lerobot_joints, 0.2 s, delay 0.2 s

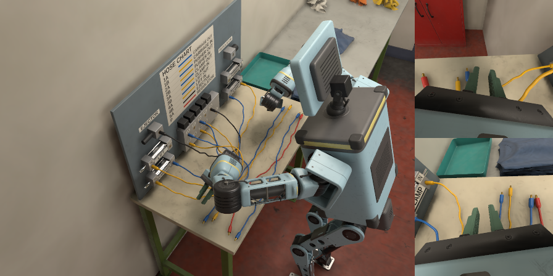R joints 123 34 -122 115 65 -106 -26, 470 -299 109, 25 -71 -66, -95 -31 -3, 22. L joints 121 50 -122 117 53 -105 -38, 466 400 97, 23 73 -64, 95 -30 0, 22. Torso joints 453. Base. Camera -133 1167 1489, 40 -56 -72, -85 -53 -6
{"right_j1.pos": 123.2, "right_j2.pos": 33.7, "right_j3.pos": -121.8, "right_j4.pos": 115.3, "right_j5.pos": 65.4, "right_j6.pos": -106.2, "right_j7.pos": -25.9, "right_grip.pos": 20, "left_j1.pos": 120.5, "left_j2.pos": 50.0, "left_j3.pos": -122.1, "left_j4.pos": 117.0, "left_j5.pos": 52.8, "left_j6.pos": -104.9, "left_j7.pos": -37.8, "left_grip.pos": 20, "t1.pos": 452.5, "forward.pos": 0.0, "left.pos": 0.0, "turn_left.pos": 0.0}

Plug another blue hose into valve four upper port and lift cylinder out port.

{"right_j1.pos": 116.8, "right_j2.pos": 37.2, "right_j3.pos": -123.6, "right_j4.pos": 109.8, "right_j5.pos": 68.4, "right_j6.pos": -107.7, "right_j7.pos": -17.3, "right_grip.pos": 20, "left_j1.pos": 113.1, "left_j2.pos": 46.6, "left_j3.pos": -119.4, "left_j4.pos": 111.6, "left_j5.pos": 60.2, "left_j6.pos": -109.2, "left_j7.pos": -24.3, "left_grip.pos": 20, "t1.pos": 452.9, "forward.pos": 0.0, "left.pos": 0.0, "turn_left.pos": 0.0}
